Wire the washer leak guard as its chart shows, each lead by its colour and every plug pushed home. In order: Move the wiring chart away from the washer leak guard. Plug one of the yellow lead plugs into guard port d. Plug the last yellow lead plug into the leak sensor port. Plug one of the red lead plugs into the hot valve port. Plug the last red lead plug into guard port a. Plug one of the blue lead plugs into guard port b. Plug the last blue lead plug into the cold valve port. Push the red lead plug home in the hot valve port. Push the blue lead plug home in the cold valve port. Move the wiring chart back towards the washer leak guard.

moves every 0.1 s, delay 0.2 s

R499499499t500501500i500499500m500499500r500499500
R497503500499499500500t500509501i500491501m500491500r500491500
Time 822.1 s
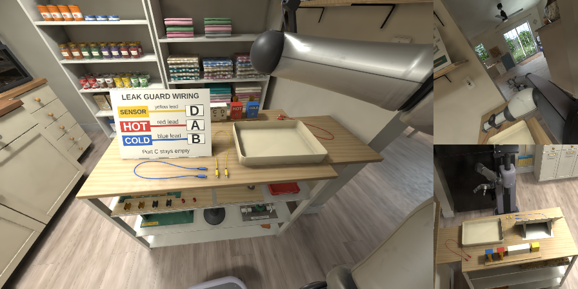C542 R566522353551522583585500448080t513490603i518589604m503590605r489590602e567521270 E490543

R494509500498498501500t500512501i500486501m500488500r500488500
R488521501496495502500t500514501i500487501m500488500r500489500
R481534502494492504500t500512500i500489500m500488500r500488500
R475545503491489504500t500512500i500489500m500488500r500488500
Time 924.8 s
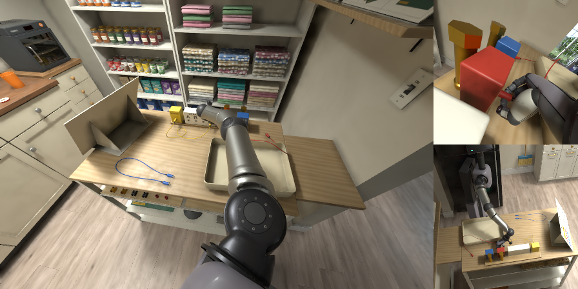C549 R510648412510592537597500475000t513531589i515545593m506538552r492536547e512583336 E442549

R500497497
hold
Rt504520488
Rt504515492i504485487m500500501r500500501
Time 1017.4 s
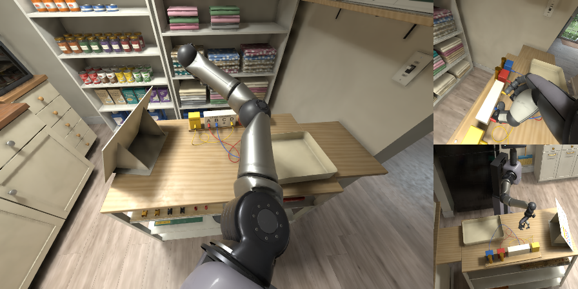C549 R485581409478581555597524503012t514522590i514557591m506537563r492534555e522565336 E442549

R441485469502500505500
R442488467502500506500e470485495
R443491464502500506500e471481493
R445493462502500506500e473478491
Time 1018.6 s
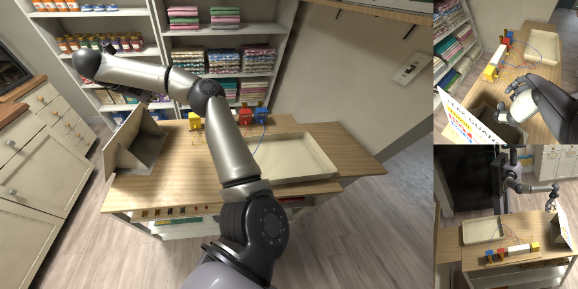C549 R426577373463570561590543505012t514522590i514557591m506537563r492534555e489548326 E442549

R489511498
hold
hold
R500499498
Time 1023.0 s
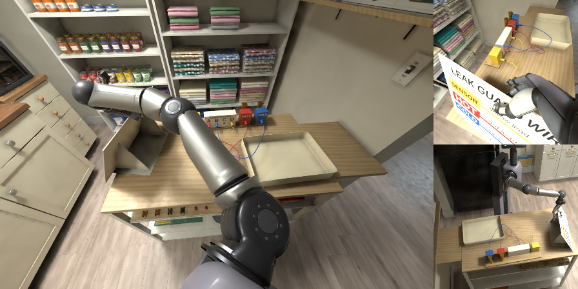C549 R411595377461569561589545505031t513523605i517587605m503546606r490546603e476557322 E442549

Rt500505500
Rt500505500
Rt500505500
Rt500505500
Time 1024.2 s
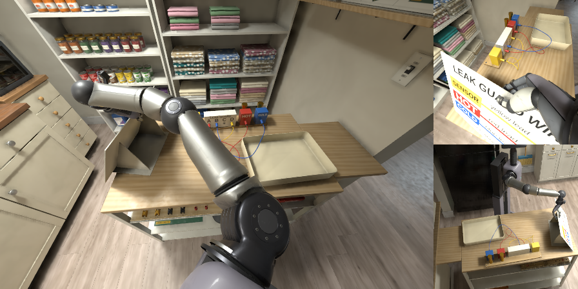C549 R412594377461569561589545506003t514538602i517562608m503546607r490559602e476557323 E442549

hold
R500503500500500500500t503536479i500500499m503474484
R500503500t503536478m503473483
hold
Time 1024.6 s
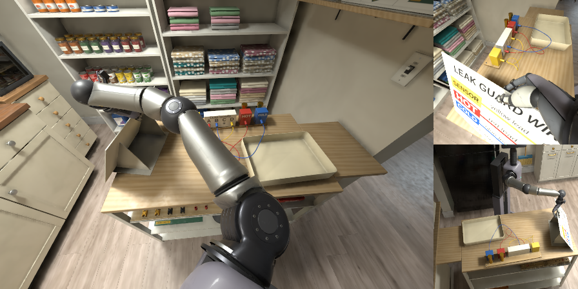C549 R412594377461569561589545506000t514540605i517552604m503547609r490550602e476557323 E442549

hold
R501502500500499499500
R501500500501498498500m503472482
R501498500502497497500
R500497500502496496500
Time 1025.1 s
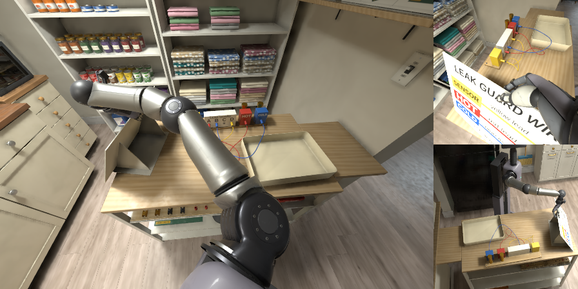C549 R412594377461569561590544508000t514540604i517553604m503547609r490548602e476556323 E442549

R500495500503495496500
R500493499503495497500
R500487498503496497500t502534479i500499500m504471481
R501480498502497498500
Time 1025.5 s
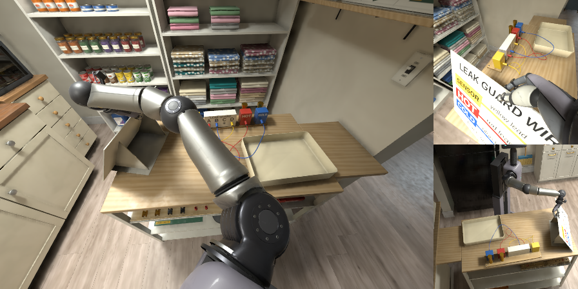C549 R412593377462570561591538514000t514542604i517554604m502547609r490548602e477555322 E442549

R501475498502497498500t501532480i500496499
R501474498
R501478498t499531480i500493498
R500483498501499500500
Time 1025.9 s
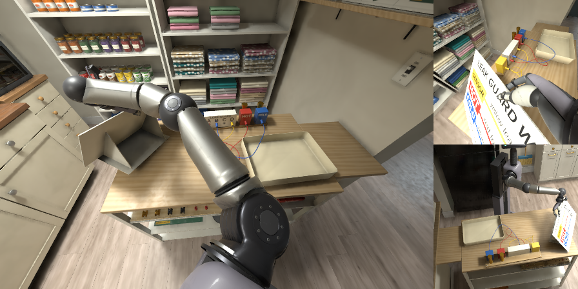C549 R412586377462570561592535518000t516544604i517557605m502546608r490548602e476553321 E442549

R500489498
Rt498530481m504473481
hold
R501498498
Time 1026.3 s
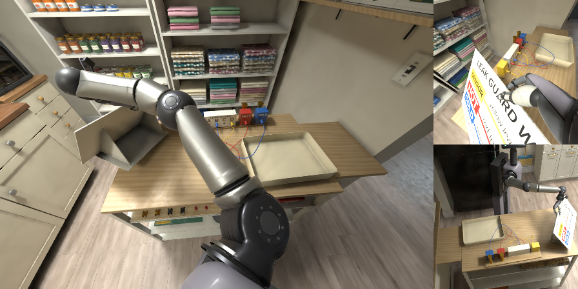C549 R412582377462569561592534519000t516544603i516557604m502546608r490548602e476551320 E442549

hold
Rt496530481i501494499m504472480
hold
hold
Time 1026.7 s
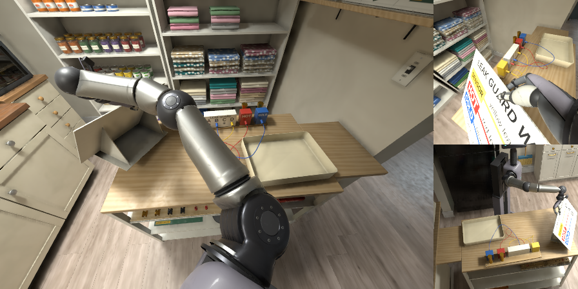C549 R412582377462569561592534519000t515544604i516557604m502546608r490548602e476551320 E442549

R502498498500498501500
R505498498500495501500t495529481m504472479
R508498498501492501500
R510498498501490500500
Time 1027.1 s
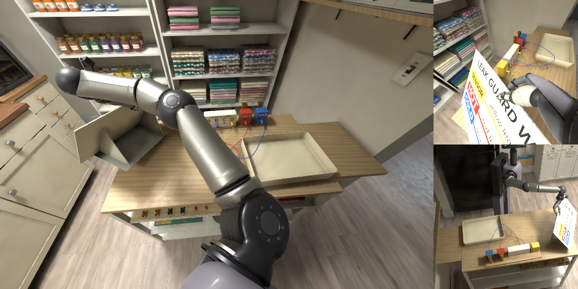C549 R412582377461569560592534520000t515544604i516557605m502546608r490548602e477551321 E442549

R511498498501487500500
R512498498500485499500t494529482m504471479
R514498497500483499500
R516498497501482499500
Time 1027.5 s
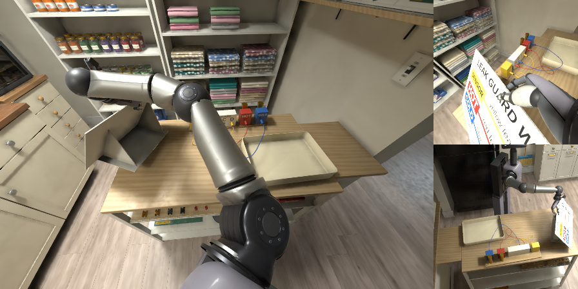C549 R416582377452569554588533535000t515543604i516556605m502545608r490548602e487549326 E442549

R517498497501481500500
R517498497501481500500
R516498498501480500500
R516498498501480500500
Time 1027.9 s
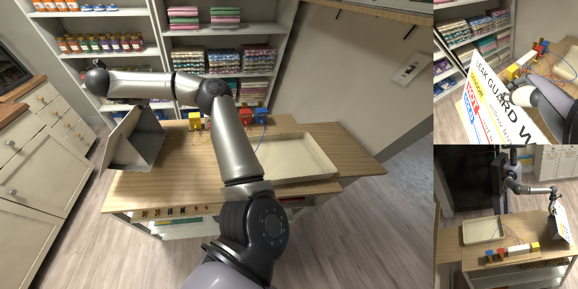C549 R421582376442570543578532554000t514543604i516556604m502545608r490548602e501549331 E442549

R516499497501480499500
R516498497501481500500
R516498497501481500500
R516498498501481500500
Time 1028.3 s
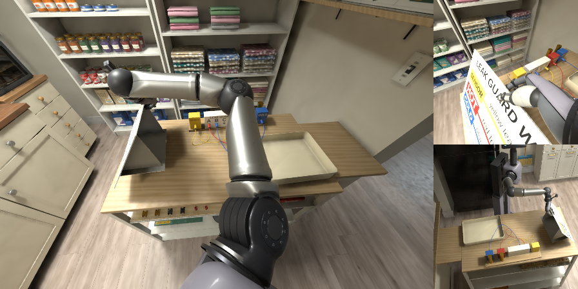C549 R426582375434570528563530572000t514543604i516556604m502545608r490548602e513552333 E442549

R516498499502480500500
R516498499502480500500
R515498498501480500500
R515498498501480500500
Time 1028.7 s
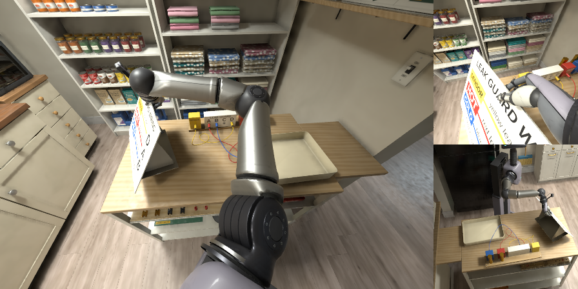C549 R431582375430570515546528584000t514543604i516556604m502545608r490548602e522555334 E442549

R515498498501481500500
R515498499501481500500
R515498498501481501500
R515499498502480501500
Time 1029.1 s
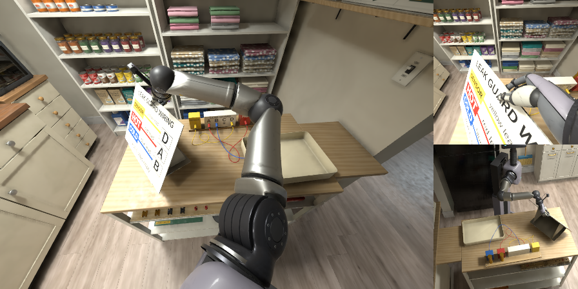C549 R436582374429570499525526593000t514543604i516556604m502545608r490548602e532561334 E442549

R515499498502480501500
R515499498501480500500
R515498499501480500500
R514498499501480501500
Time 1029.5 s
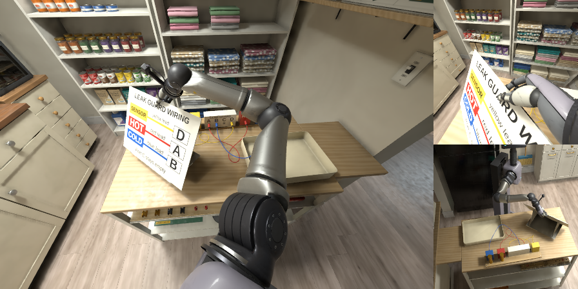C549 R442582373431570482498524597000t514543604i516556605m502545608r490548602e540568332 E442549

R514498499501481501500
R514499498501481501500
R514498498501481501500
R513499498501481501500
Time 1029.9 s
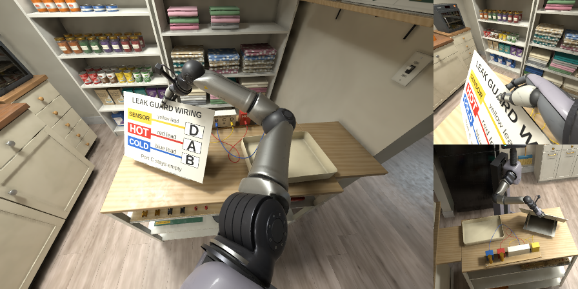C549 R447582373437570467475522594000t514543604i516556605m502545608r490548602e544571331 E442549

R512500498501483501500
R510503498501485500500
R507509499501489500500
R505516499500493500500
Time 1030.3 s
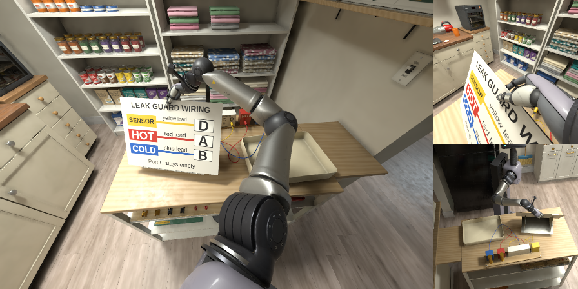C549 R452583372445570455455520587000t515543604i516556605m502545608r490548602e545572330 E442549

R502518499
R501515498
R500508498
R500503498
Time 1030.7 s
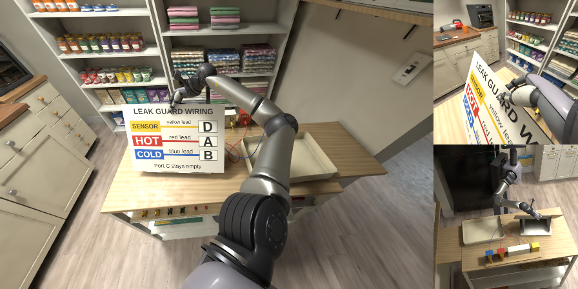C549 R453588372448570452450520584000t515543604i516556605m502545608r490548602e546574330 E442549

hold
R500499499500500499500
hold
hold
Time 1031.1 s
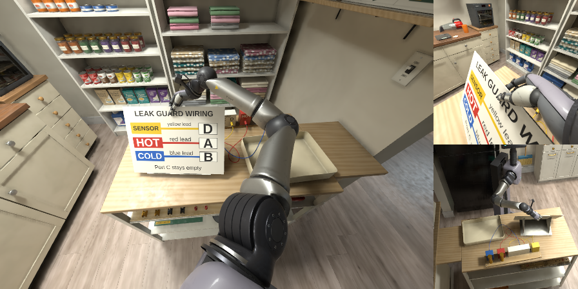C549 R453590372448570452450520584000t515543604i516556605m502545608r490548602e547575330 E442549

hold
R500499498
R500502498
R500504497499501500500
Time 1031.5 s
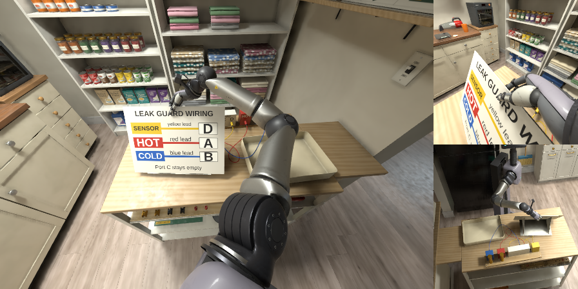C549 R453590372448571452450520584000t515543604i516556605m502545608r490548602e546574330 E442549

R500505497
R500505496500501500500
R500505497500501500500
R500505498
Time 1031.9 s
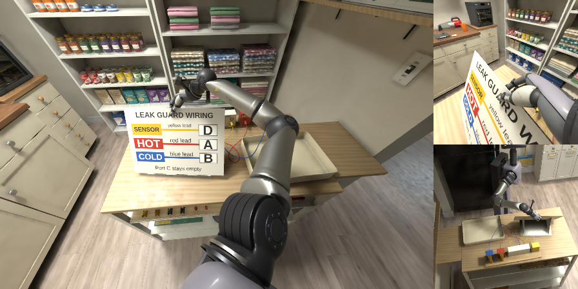C549 R453592372448571453451520585000t515543604i516556605m502545608r490548602e547575330 E442549

R500504499
R500504499
R500505499t494530481i502495499
R500505498
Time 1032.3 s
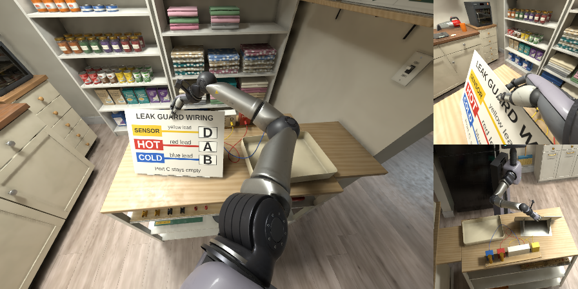C549 R453594371447571453451520585000t514543604i516556605m502545608r490548602e548576329 E442549

R500498499
hold
hold
hold
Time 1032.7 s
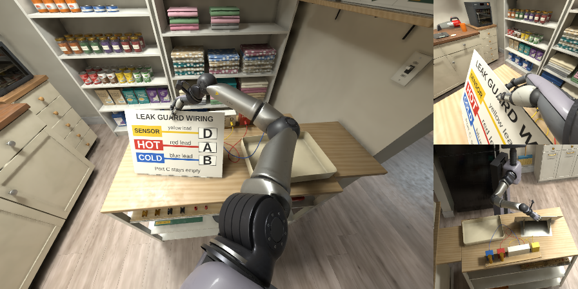C549 R453594371447571453451520585000t515542604i518556605m502545608r490548602e548576330 E442549

hold
hold
R500500498
R500501499
R500503499
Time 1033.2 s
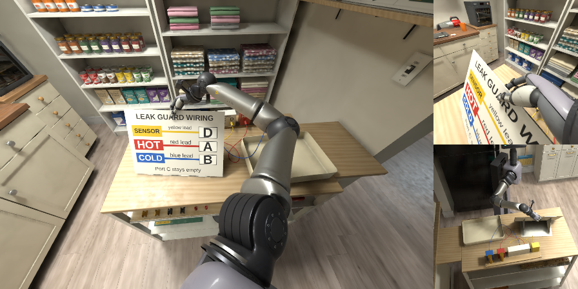C549 R453594371447571453451520585000t515542604i518556605m502545608r490548602e548576329 E442549

R500503499
hold
hold
R500503500
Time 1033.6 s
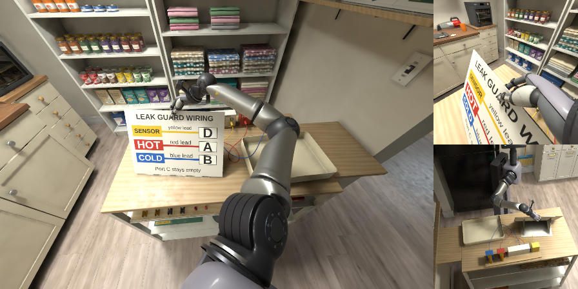C549 R453594372447571453451519585000t515542604i518556605m502545608r490548602e548576330 E442549

hold
hold
R499499500
hold
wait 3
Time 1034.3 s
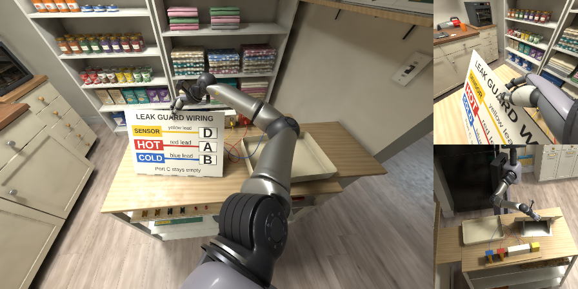C549 R453594372447571453451520585000t515542604i518556605m502545608r490548602e548576330 E442549

hold
R500499499
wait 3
R499499499500500500500t496520490i500498499m502484491
Rt499503499i500499500m500497499
Rt500499500i500501500m500501500r500501500
Rt499498499i500502500m500502499r500503500
Rt499497499i500504500m500503499r500505500
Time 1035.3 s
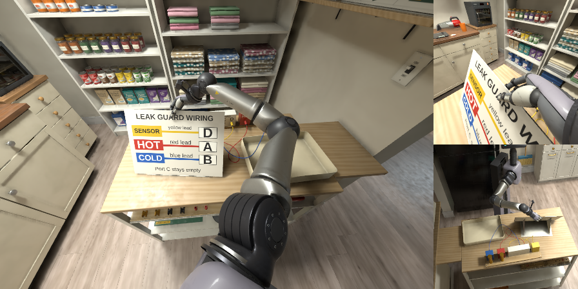C549 R453594371447571453451520585000t515541604i518557605m502546609r490548602e548576329 E442549

Rt499492499i500507500m500508499r500507500
Rt498477500i500515501m500516498r500510500
Rt498472501i500521501m501521498r500520500
R500500499t498475500i500519500m501514498r500517501
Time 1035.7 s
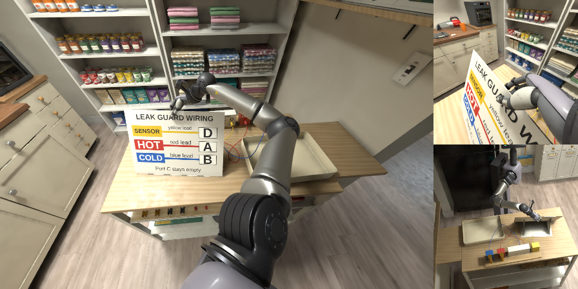C549 R453594371447571453451520585010t515535604i518563605m502552607r490554602e548576329 E442549

Rt499486500i500509499m501510499r500512500
Ri500500499r500503500
Ri500496500
Rt500499500i500495500
